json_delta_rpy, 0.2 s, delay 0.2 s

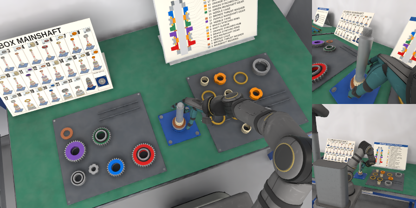R 481 11 81, -15 56 -81, 96 27 0, 57, tips 13 -7 104, 13 88 104, 5 37 63. Base. Camera 151 165 983, 41 -9 -91, -31 -95 -5

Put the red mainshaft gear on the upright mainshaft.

{"arm": {"position": {"x": 0.0, "y": -1.5, "z": 45.5}, "rotation": {"roll": 0.9, "pitch": 0.3, "yaw": 1.7}, "grip": 0.46, "index": {"index_x": -0.1, "index_y": -2.6, "index_z": -2.9}}}
